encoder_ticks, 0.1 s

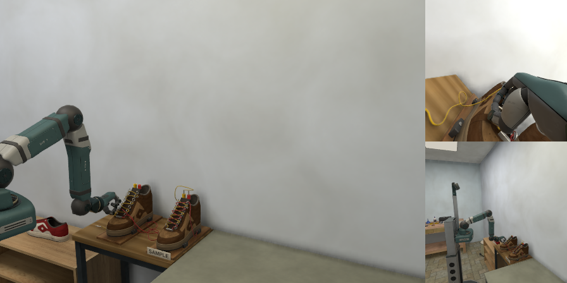R joints -10 63 119 -76 -8, 609 111 97, 61 3 -79, 76 25 60, 0, tips 17 38 106, 19 51 108, 7 43 68. Torso joints 750. Camera -510 -1370 876, 74 62 -25, 64 -77 0
1929,2769,3398,1179,1957,0,17,38,106,19,51,108,7,43,68,750

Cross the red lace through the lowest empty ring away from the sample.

1906,2745,3412,1183,2002,0,18,41,105,20,49,106,7,43,66,750
